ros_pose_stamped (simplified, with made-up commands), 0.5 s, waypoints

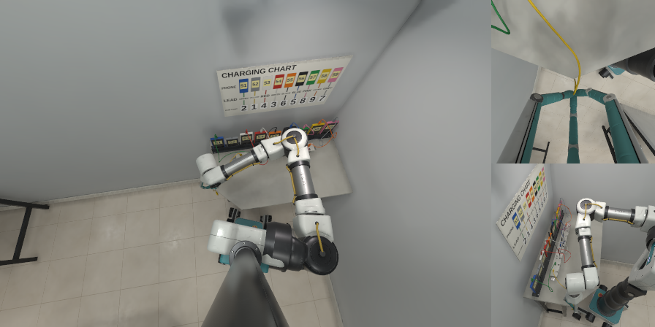R 244 258 68, -11 11 -99, -97 -22 8, 0, tips 0 -4 201, 7 5 201, -4 3 201. Base. Camera 37 10 1079, 35 7 -93, 20 -98 0
pose: {position: {x: 0.2439, y: 0.2580, z: 0.0676}, orientation: {x: -0.777, y: 0.625, z: 0.077, w: 0.011}}
gripper: {position: 0.0000}
thumb: {thumb_x: 0.0000, thumb_y: -0.0039, thumb_z: 0.2011}
index: {index_x: 0.0066, index_y: 0.0046, index_z: 0.2011}
middle: {middle_x: -0.0043, middle_y: 0.0034, middle_z: 0.2014}
base: {forward: 0.0000, left: 0.0000, turn_left: 0.000}

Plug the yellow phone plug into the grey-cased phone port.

pose: {position: {x: 0.2600, y: 0.2402, z: 0.1772}, orientation: {x: -0.816, y: 0.558, z: 0.150, w: 0.011}}
gripper: {position: 0.0131}
thumb: {thumb_x: 0.0000, thumb_y: 0.0117, thumb_z: 0.1951}
index: {index_x: -0.0100, index_y: -0.0062, index_z: 0.1937}
middle: {middle_x: 0.0135, middle_y: -0.0074, middle_z: 0.1929}
base: {forward: -0.0001, left: 0.0000, turn_left: 0.000}
